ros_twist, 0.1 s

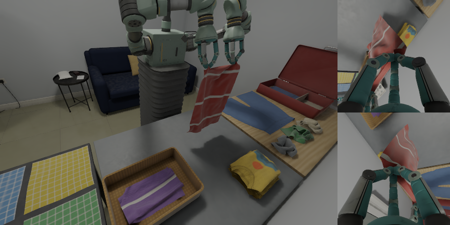R 540 -87 1294, 37 0 -93, -47 86 -18, 0, tips 0 -6 145, 3 3 147, -11 5 146. L 539 94 1293, 37 1 -93, 46 87 19, 0, tips 0 8 146, 5 -1 147, -9 -3 147. Base. Camera 969 -563 1492, -65 45 -61, 52 85 8

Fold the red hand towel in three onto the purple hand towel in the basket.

right_twist: {linear: {x: 0.000, y: 0.006, z: 0.000}, angular: {x: 0.00, y: 0.00, z: 0.00}}
right_gripper: {position: 0.040}
right_thumb: {thumb_x: 0.000, thumb_y: 0.000, thumb_z: 0.000}
right_index: {index_x: 0.000, index_y: 0.000, index_z: 0.000}
right_middle: {middle_x: 0.000, middle_y: 0.000, middle_z: 0.000}
left_twist: {linear: {x: 0.000, y: 0.006, z: 0.000}, angular: {x: 0.00, y: 0.00, z: 0.00}}
left_gripper: {position: 0.043}
left_thumb: {thumb_x: 0.000, thumb_y: 0.000, thumb_z: 0.000}
left_index: {index_x: 0.000, index_y: 0.000, index_z: 0.000}
left_middle: {middle_x: 0.000, middle_y: 0.000, middle_z: 0.000}
cmd_vel: {linear: {x: 0.001, y: -0.230}, angular: {z: 0.01}}
